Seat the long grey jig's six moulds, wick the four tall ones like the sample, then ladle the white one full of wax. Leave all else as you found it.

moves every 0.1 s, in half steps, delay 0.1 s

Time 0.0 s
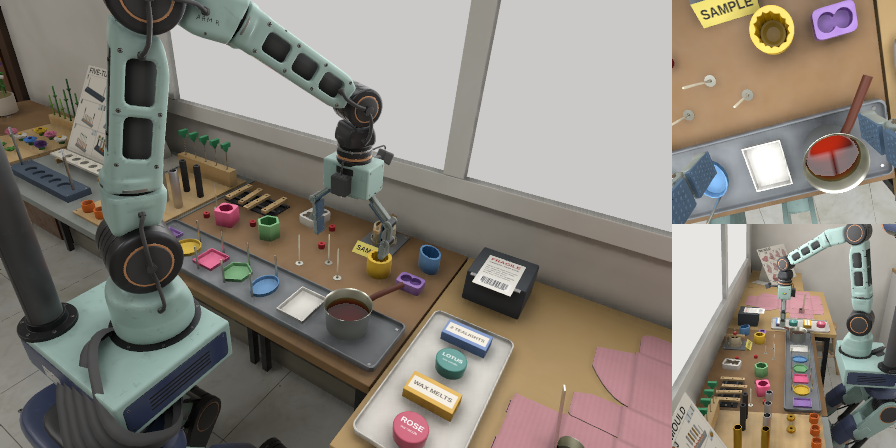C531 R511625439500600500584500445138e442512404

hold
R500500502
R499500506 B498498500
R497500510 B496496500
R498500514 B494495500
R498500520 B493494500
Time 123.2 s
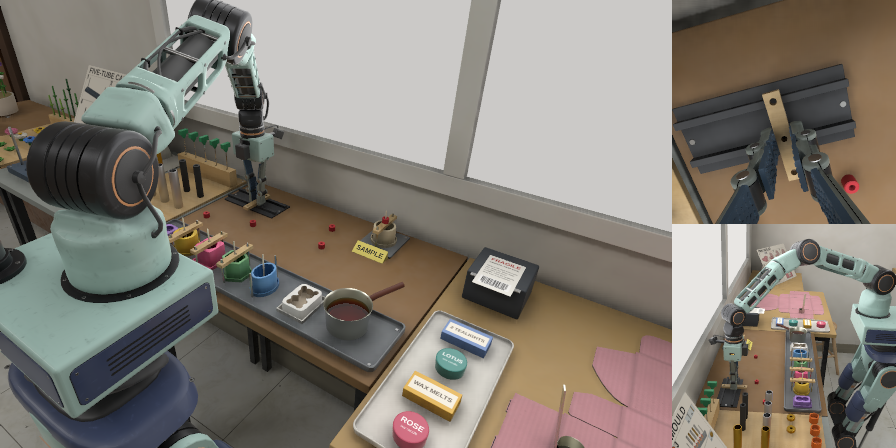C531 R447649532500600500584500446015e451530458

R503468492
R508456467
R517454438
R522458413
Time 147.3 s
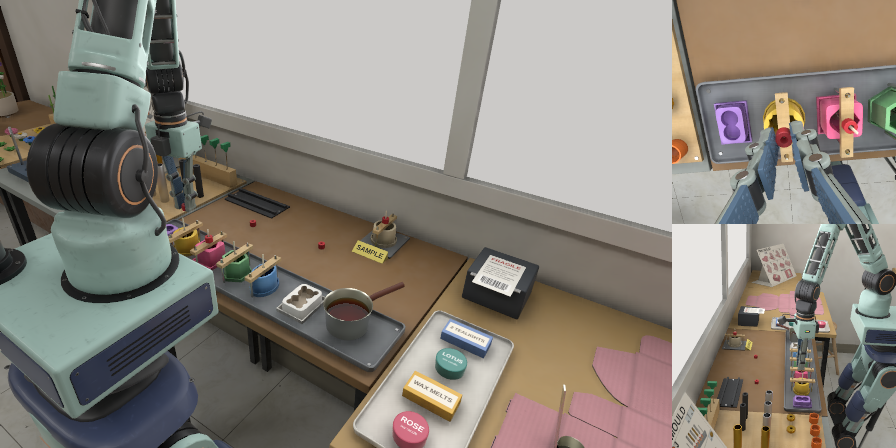C531 R416625478500600500592500461016e436485428

R493512491
R495510495
R498508498
hold
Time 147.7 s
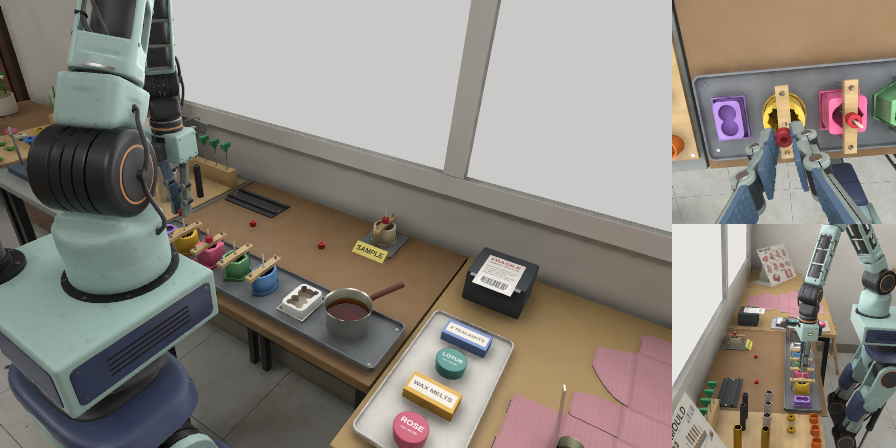C531 R414627476500600500592500461016e435486429

hold
hold
R500502498
R500506498
R500508498
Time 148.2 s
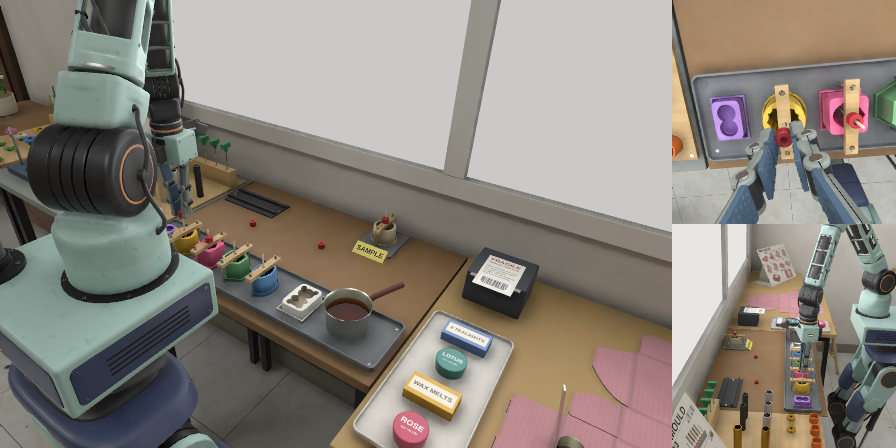C531 R414628476500600500592500461016e435486429

R500510500
R500510500
R500510502
R500510500
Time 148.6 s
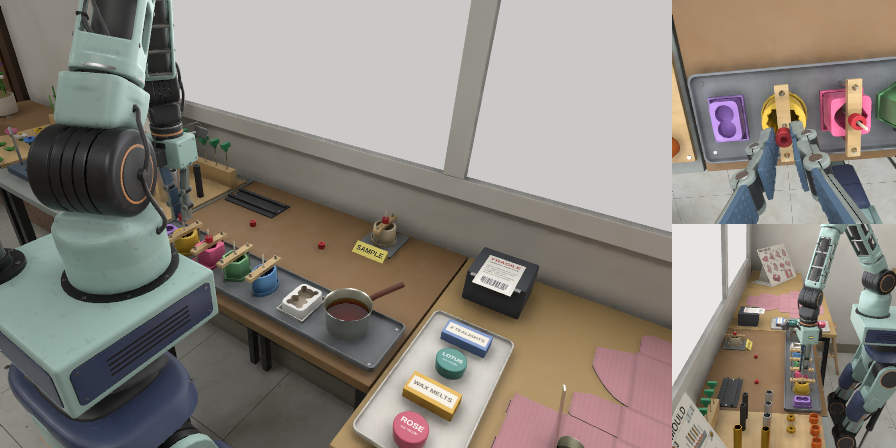C531 R414630476500600500592500461016e434487430

R500512500
R500512500
R500512500
R500512500
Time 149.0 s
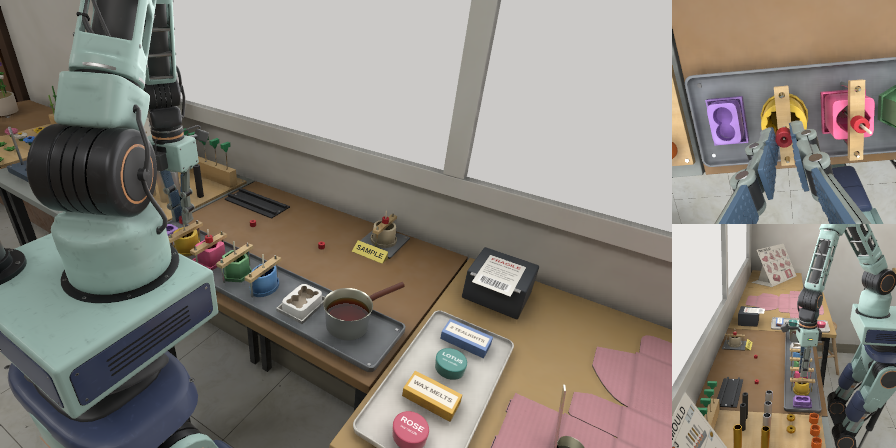C531 R414632476500600500592500461016e434488432

R500514500
R500514500
R500512500
R500512498
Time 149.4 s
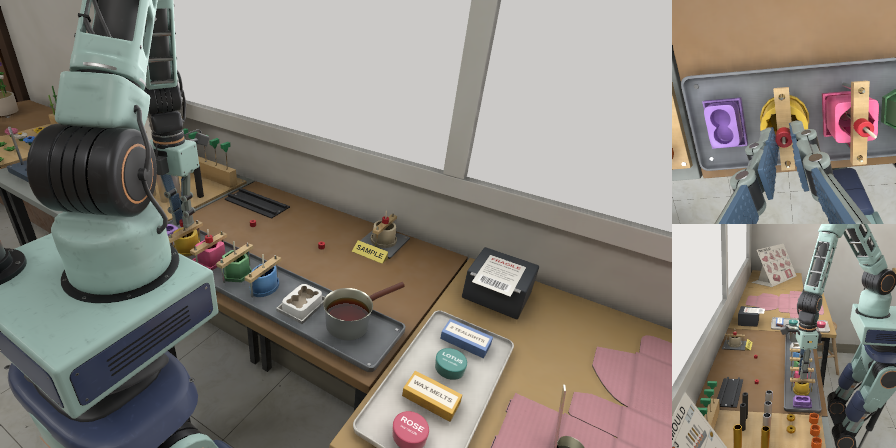C531 R414635476500600500592500461016e434490433

R500512498
R500512500
R500512500
R500510500
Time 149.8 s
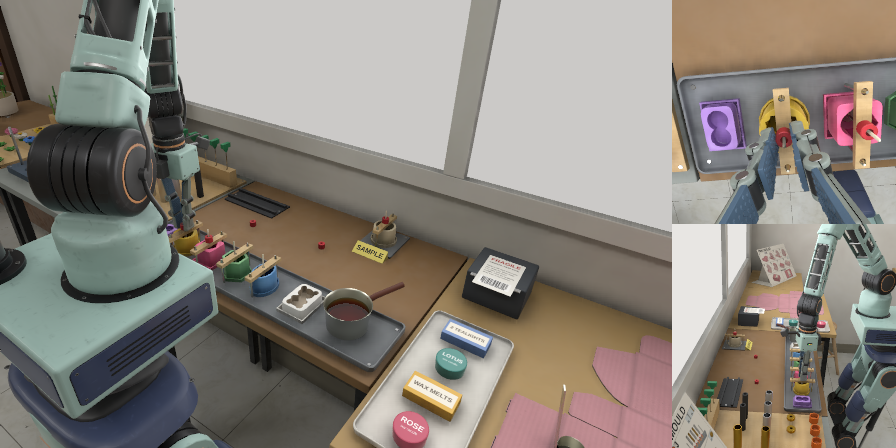C531 R414637476500600500592500461016e433491435

hold
hold
R500500500
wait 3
R500500500500500500514
hold
